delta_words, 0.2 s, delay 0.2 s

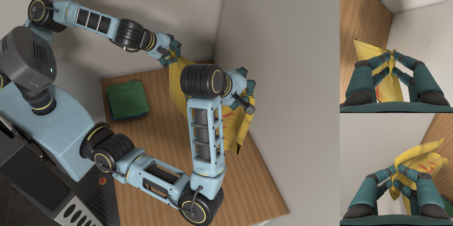R 197 535 448, 59 67 44, -54 74 -40, 0, tips 17 -5 131, 19 9 131, -19 0 129, -19 -16 129. L 22 607 684, 59 67 44, 54 -74 40, 0, tips 19 -1 129, 19 -17 129, -19 -20 129, -19 -4 128. Base. Camera 1033, 0 82 57, 100 -1 0

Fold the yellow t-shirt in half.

R away 19 ccw 1 open 1t502538469i500451451m500459454r500547461 L left 7 away 14 ccw 2t499470474i500546462m500547464r500462456 B497500487
